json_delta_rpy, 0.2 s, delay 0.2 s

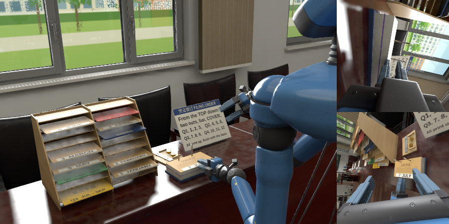R 589 -87 1031, 49 70 -51, 25 -68 -69, 94. L 576 71 829, 99 -2 -12, 12 0 99, 17. Base. Camera -483 953 1509, 79 -53 -30, -57 -82 -3

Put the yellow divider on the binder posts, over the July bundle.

{"left": {"position": {"x": -3.4, "y": 41.5, "z": 1.9}, "rotation": {"roll": 0.0, "pitch": 1.1, "yaw": 0.3}, "grip": 0.28}}
